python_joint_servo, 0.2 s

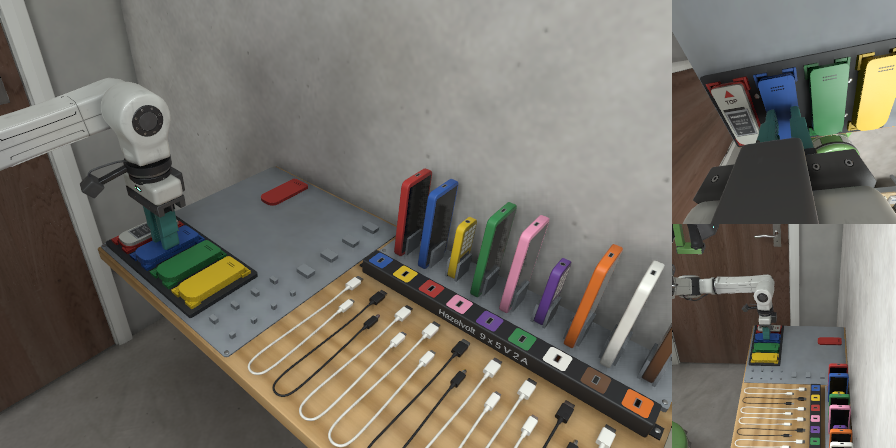R joints -95 55 90 101 -56 -96 -5, 669 251 37, 0 0 -100, 1 -100 0, 20. Torso joints 509. Base. Camera 364 -412 544, 61 54 -58, 67 -74 2
arm.servo_j([-1.652, 0.968, 1.569, 1.756, -0.976, -1.676, -0.081])
arm.gripper.move(0.020)
torso.move(0.509)
base.move(0.000, 0.000, 0.000)

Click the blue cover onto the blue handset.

arm.servo_j([-1.653, 0.959, 1.578, 1.744, -0.965, -1.664, -0.073])
